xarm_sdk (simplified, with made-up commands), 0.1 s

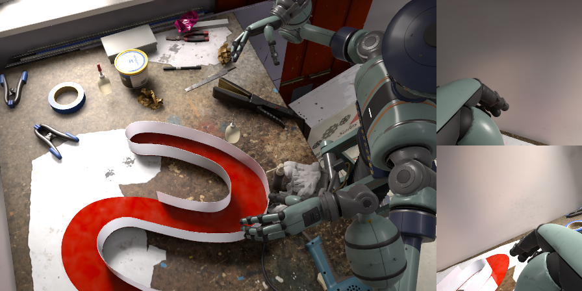R 441 -139 1242, 11 87 -49, 99 -7 10, 96, tips 15 -12 123, 21 106 124, 4 106 125, -13 107 122. L 465 338 1266, 76 -36 -54, -60 -72 -35, 96, tips 15 12 123, 21 -106 124, 4 -106 125, -13 -107 122. Camera 566 769 2206, -1 -54 -84, -100 2 0
right.set_servo_cartesian([440.8, -139.2, 1241.5, 168.1, -60.1, 96.6])
right.set_gripper_position(850)
right.move_thumb(14.9, -12.0, 123.1)
right.move_index(21.1, 105.6, 124.3)
right.move_middle(3.9, 106.3, 125.3)
right.move_ring(-12.6, 106.7, 121.6)
left.set_servo_cartesian([464.7, 338.4, 1266.1, -146.8, -49.6, -66.4])
left.set_gripper_position(850)
left.move_thumb(15.0, 12.0, 123.1)
left.move_index(21.1, -105.6, 124.2)
left.move_middle(4.0, -106.2, 125.3)
left.move_ring(-12.6, -106.9, 121.5)

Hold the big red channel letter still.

right.set_servo_cartesian([440.6, -139.5, 1240.3, 168.1, -60.1, 96.6])
left.set_servo_cartesian([465.0, 338.6, 1265.8, -146.8, -49.6, -66.4])
